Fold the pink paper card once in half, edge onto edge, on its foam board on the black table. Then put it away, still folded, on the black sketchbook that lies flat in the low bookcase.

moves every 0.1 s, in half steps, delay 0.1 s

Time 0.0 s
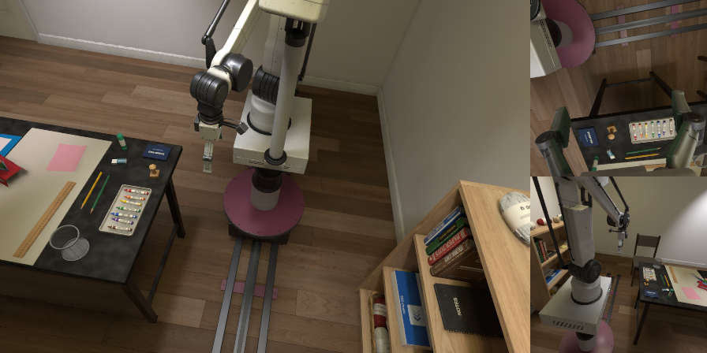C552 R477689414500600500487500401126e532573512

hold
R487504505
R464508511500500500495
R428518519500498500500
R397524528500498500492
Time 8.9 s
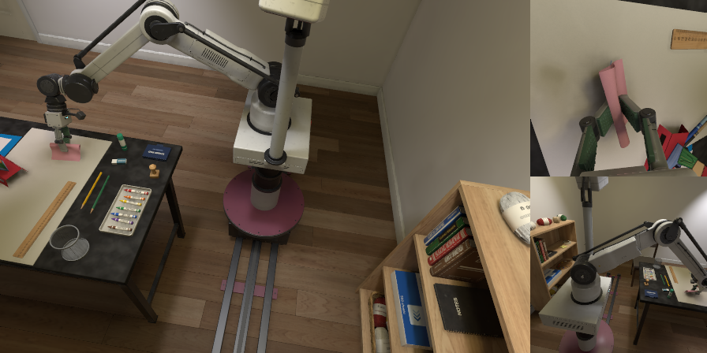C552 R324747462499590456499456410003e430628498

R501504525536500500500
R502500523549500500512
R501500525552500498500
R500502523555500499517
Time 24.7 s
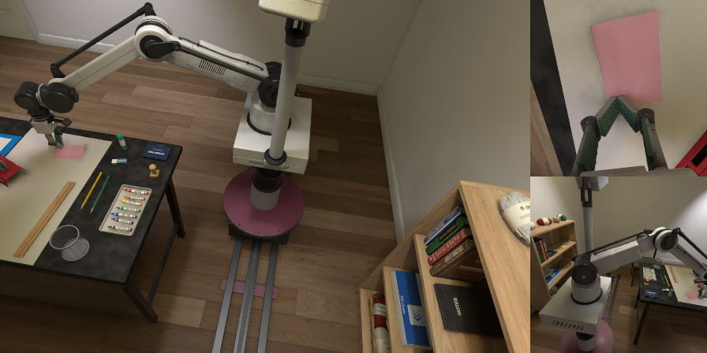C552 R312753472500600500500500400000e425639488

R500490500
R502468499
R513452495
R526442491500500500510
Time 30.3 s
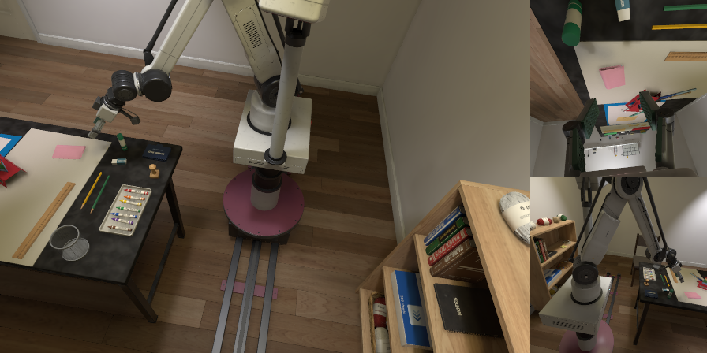C552 R364716462438579497506500400060e481583489

hold
hold
hold
R482508504499500492494
R460516508500502483483
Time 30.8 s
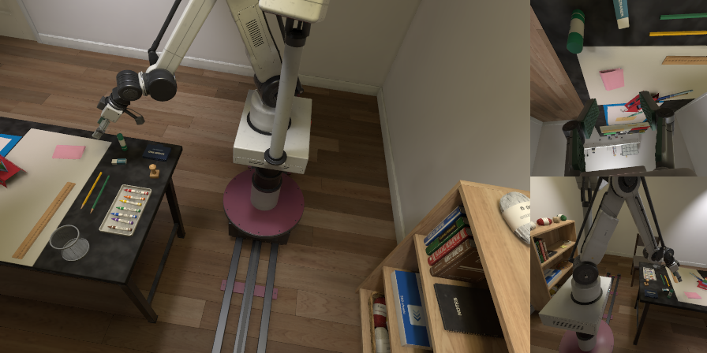C552 R367716462438579496506500400060e484581489

R433526513501502472500
R411534517502502463471
R399542521502502457500
R393548521501502455463
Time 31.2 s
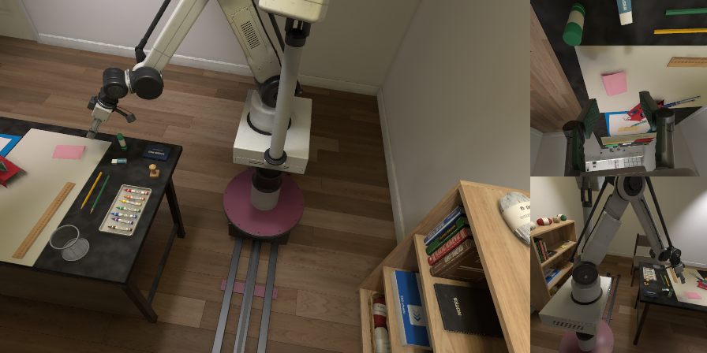C552 R359719463448585497505500400057e476585489

R393552521501504455500
R393556521502504457476
R395562522502504457500
R397570522502502459488
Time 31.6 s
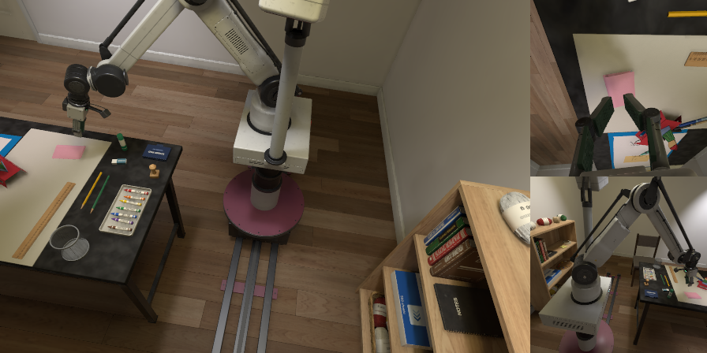C552 R344726466468595498504499400017e458597488

R407580520501502461500
R418588519501502466500
R439588513501502474500
R460580508500502483500
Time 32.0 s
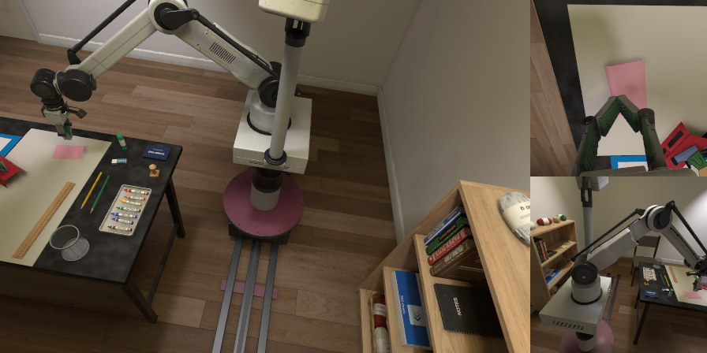C552 R326739470492600500502500400000e438617488

R480564505
R492546503
R500528500
R506516498
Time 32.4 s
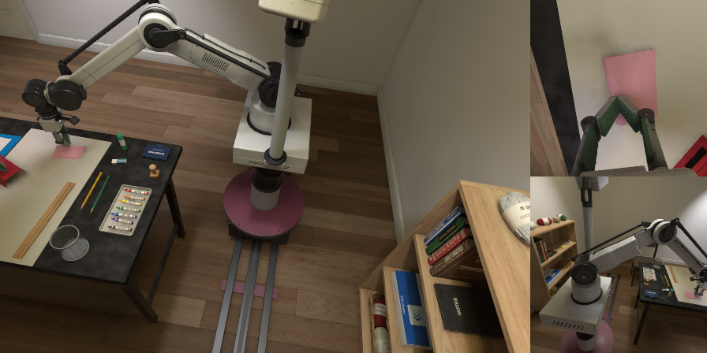C552 R321750471500600500501500400000e430630488

R520506495500502500500
R538502493500504500500
R564500488500510500500
R586500484500512500500
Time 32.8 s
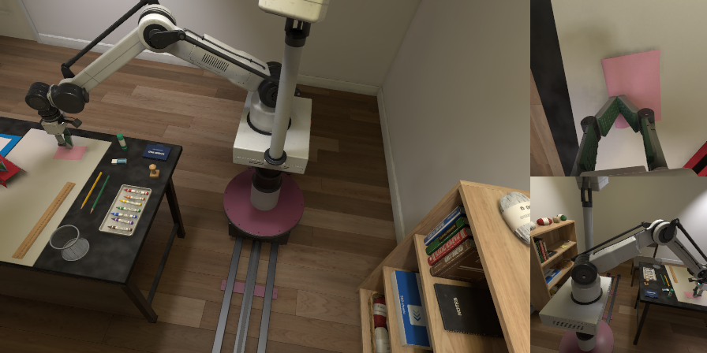C552 R323752471500600500500500400000e430629488

R600500483500516500500
R606500481500516500500
R604500482500516500500
R594500483501514497500
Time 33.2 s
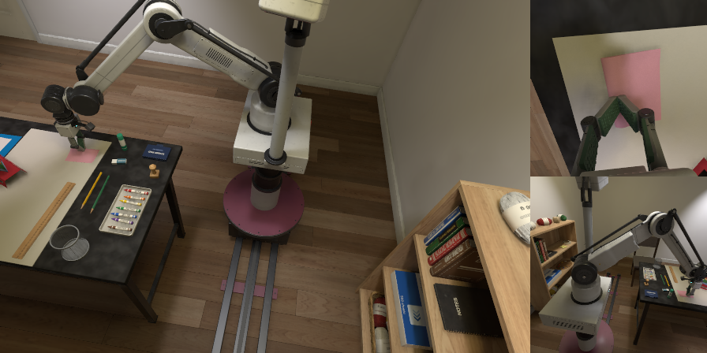C552 R338752468499600500492500400000e437619486

R574498488501510497500
R552498492501508497500
R530488494
R516478497
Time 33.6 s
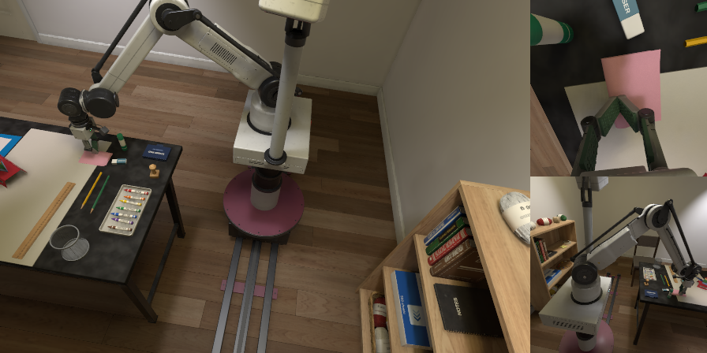C552 R351752466499600500486500401000e442612485

R513464493
R515460488500500500519
R521466482
R526478478500500500540
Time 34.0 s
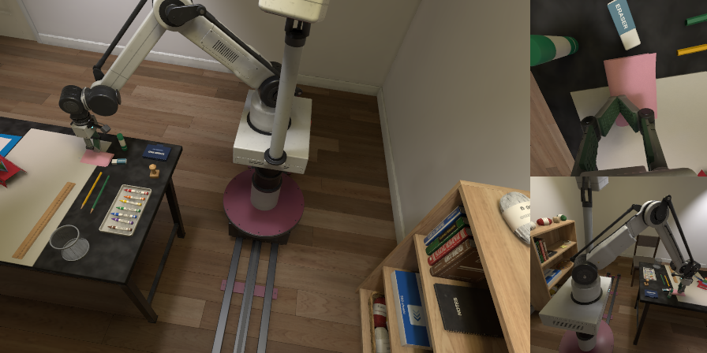C552 R353748465500600500485500401000e446609485

R528494477500500500540
R529502475500500500540
R527508475500500500540
R524510479499500498537
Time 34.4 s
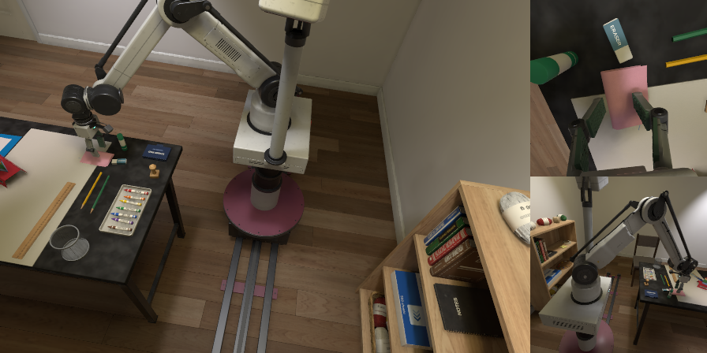C552 R358745461500600500485500401048e449606484

R516508486
hold
R503502497
hold
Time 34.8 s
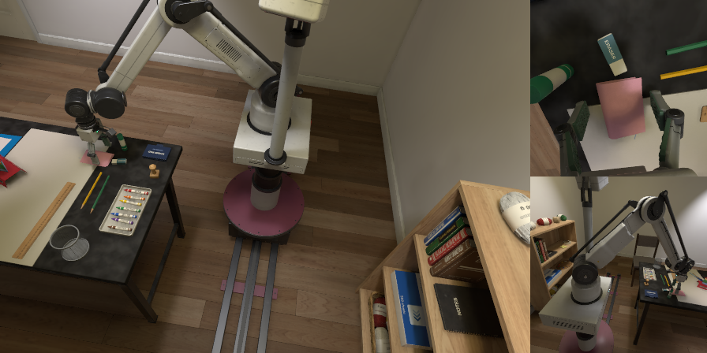C552 R361746459500600500485500401085e449606482

hold
R499512498
R501526496500502500500
R501536496
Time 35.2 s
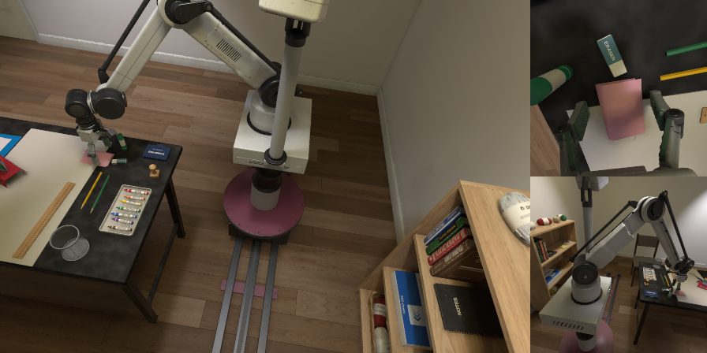C552 R361747458500600500485500401085e449606482

R501538496500504500500
R501532497
R500526500500502500494
R500518500
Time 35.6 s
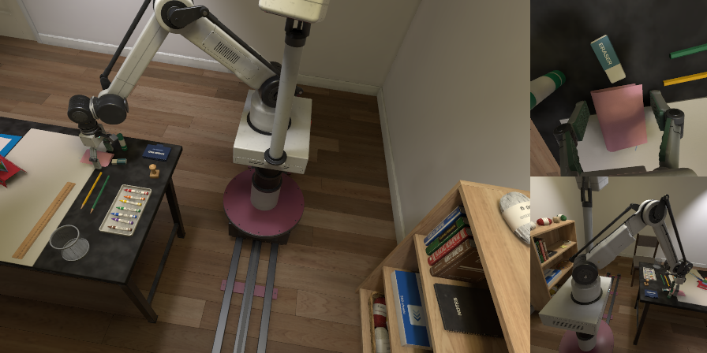C552 R361753458500600500483500401085e446609481

R500512500500500500486
R500504500
R500502500498500501486
hold
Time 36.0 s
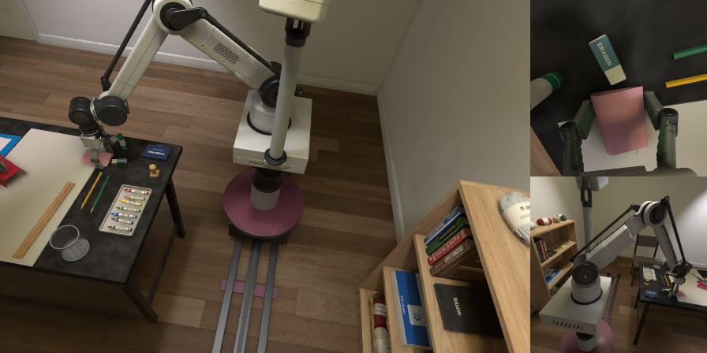C552 R361754458500600500483500401070e445610481

R502504499
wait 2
R503488497
R503468497498498501500
R504428494500496506500
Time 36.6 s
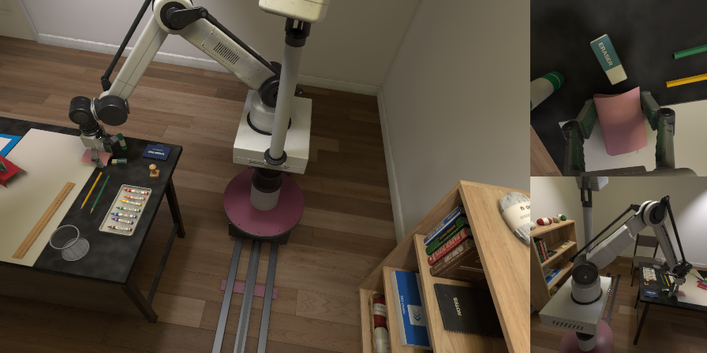C552 R361754458500600500483500401062e446610481

R506392494500494513500
R512374487500490523500
R519374483499484534500
R522390479500480542500
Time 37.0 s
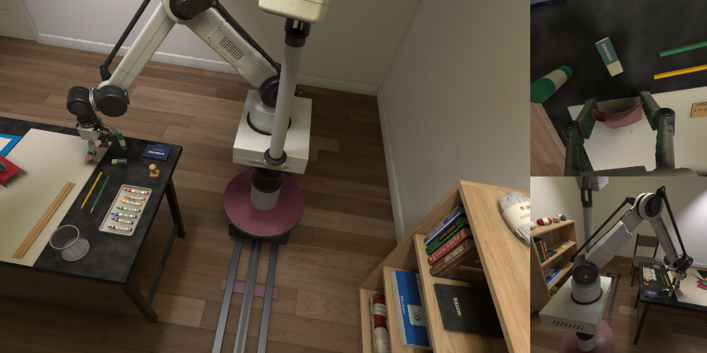C552 R362740457495600500486499401062e455601482

R524408479502478546500
R524428477502478546500
R524444477500478547500
R523454475500478547500
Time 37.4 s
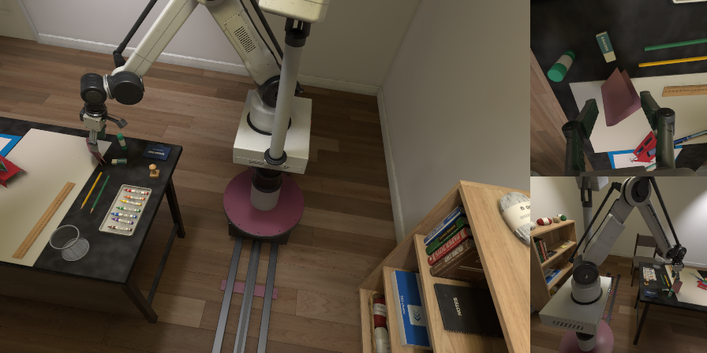C552 R366724453472596499498498400062e472588484

R525462474500480547500
R522470477500482540500
R519478483499484534500
R511486490
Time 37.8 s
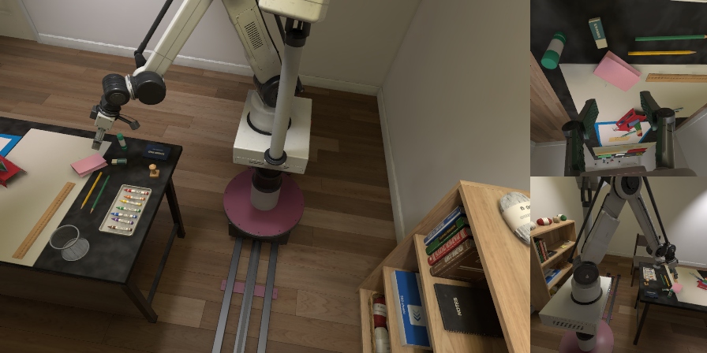C552 R369718450452588495508498400062e483582485

R506494494500494513500
hold
hold
hold
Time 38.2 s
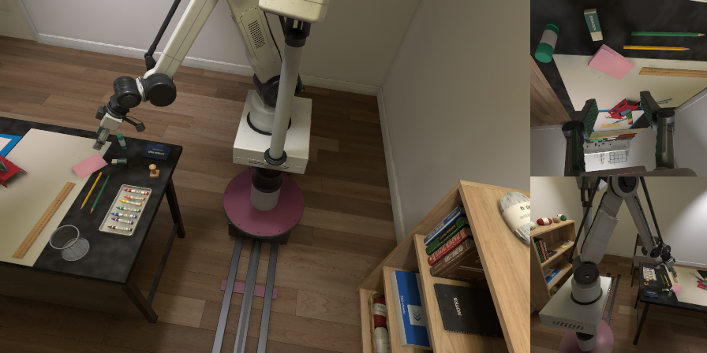C552 R371716448442581491514500401062e485581486

hold
R491504499498506494496
R480510499498514488488
R467520497496524482500
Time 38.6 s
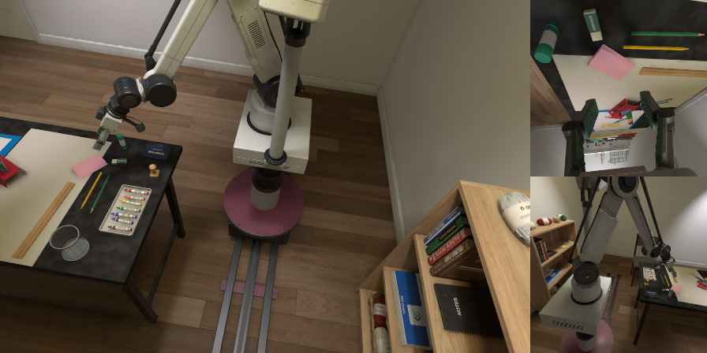C552 R370716448442581492513499401060e485581486

R458526496494530477486
R452530496492536473500
R449534495492538471491
R449534495492538471500
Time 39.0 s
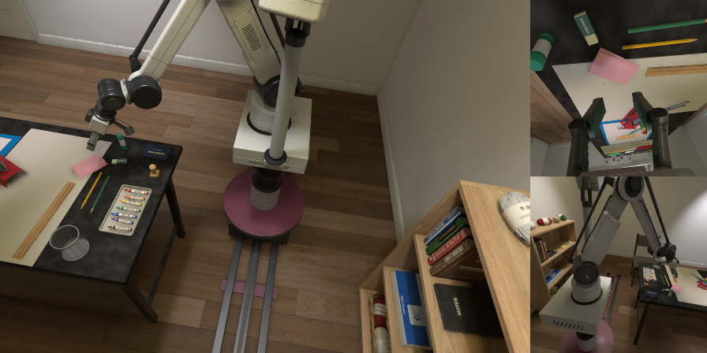C552 R364720447452588498496495400039e478585483

R449536493492538471491
R449536495492538471500
R449538493492538471490
R449542493492538471500
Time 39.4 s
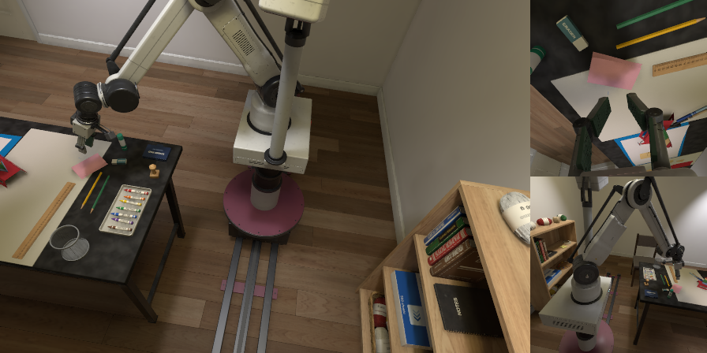C552 R356726446467594502475493404024e468591480

R449544493492538471491
R450548492492538471500
R449552493492538473494
R449560493491538474500
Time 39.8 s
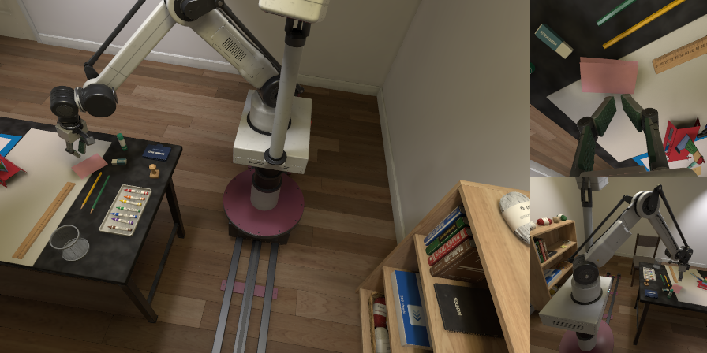C552 R348733445483598503454495411008e456601477

R450570492491536474495
R459576493492530477500
R471578496496522482500
R482566498
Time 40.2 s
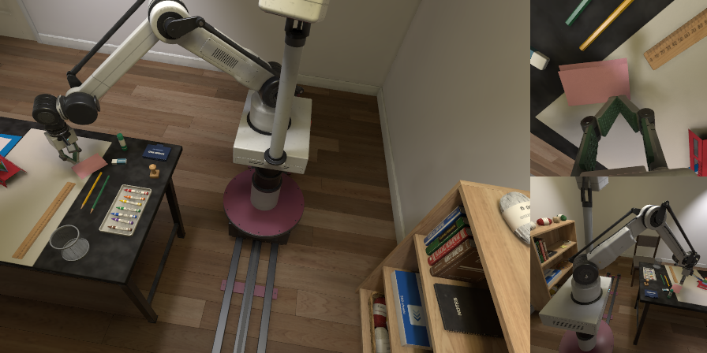C552 R340744444497600501438499422000e443614476

R491550499499506496500
R498530501
R500516506
R497506520500496500500
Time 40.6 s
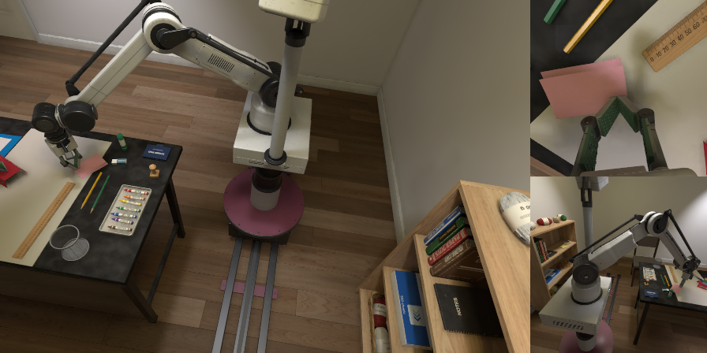C552 R339752444500600500434500424000e438622475

R494502538500492500500
R489500565500486500500
R487500588500482500500
R484500605500480500500
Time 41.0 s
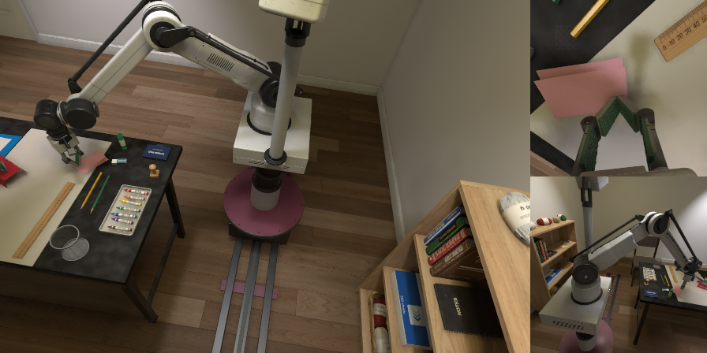C552 R338752450500600500438500422000e437622477

R483500612500478500500
R483500614500478500500
R483500612500478500500
R485500601500480500500
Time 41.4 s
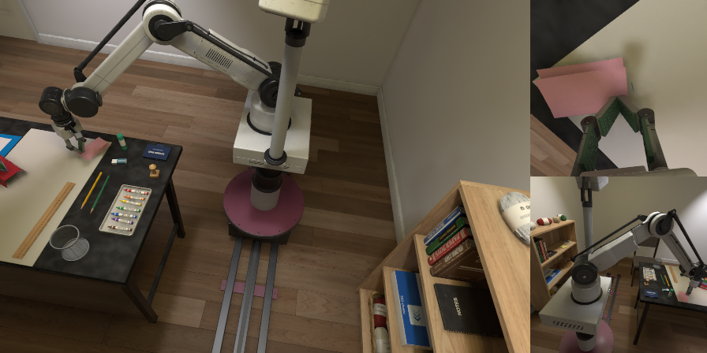C552 R335752466500600500446500416000e436621485

R487500588500482500500
R490500567502486499500
R492500550502490499500
R496500529
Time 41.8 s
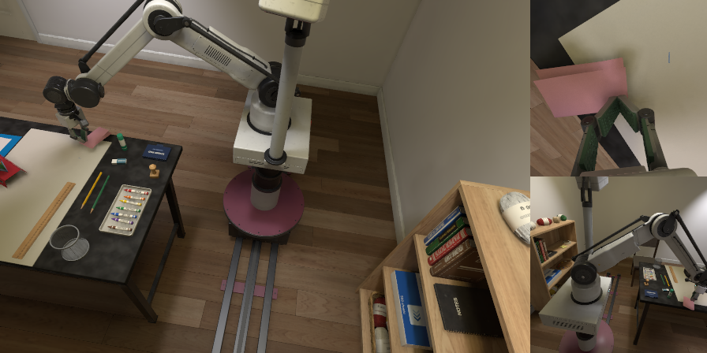C552 R333752481500600500456500410000e435621492

hold
hold
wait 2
R500496500
R500490500
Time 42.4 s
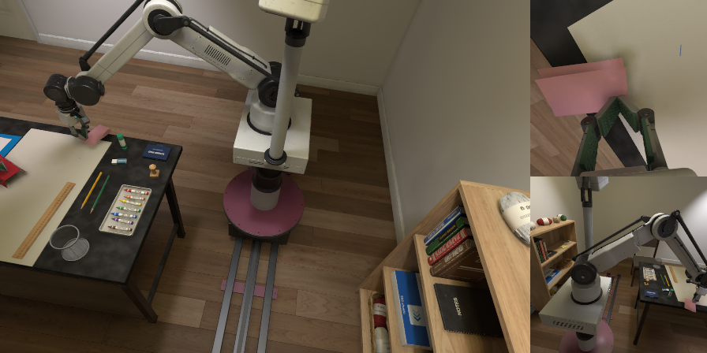C552 R333752484500600500458500409000e434621494

R500480500
R501470502498500501500
R505456509491500505500
R510448517480500509510
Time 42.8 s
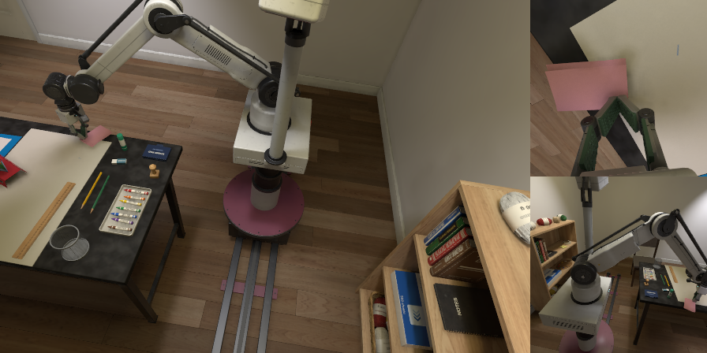C552 R333750484500600500458500409000e435620494

R519452529469500515508
R524460536460500519510
R525472540455500522500
R527480541453500523507
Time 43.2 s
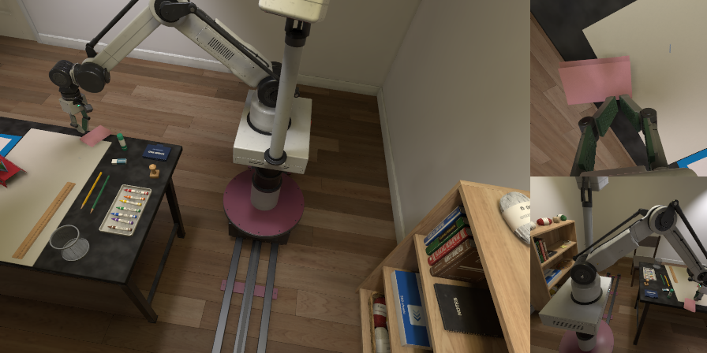C552 R335742488494599487458485410007e441612500

R526486542453500523500
R527490541453502523504
R526494542452502521500
R526496542450500522504
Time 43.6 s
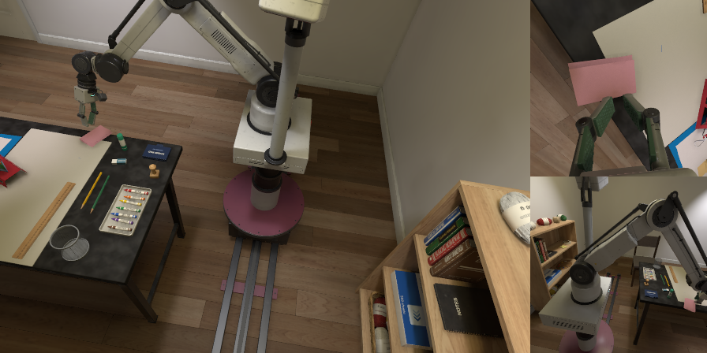C552 R339740494482591463462458418018e445607510

R526498542450500522500
R526500542451500524504
R527502539453500523500
R524506538453500523503
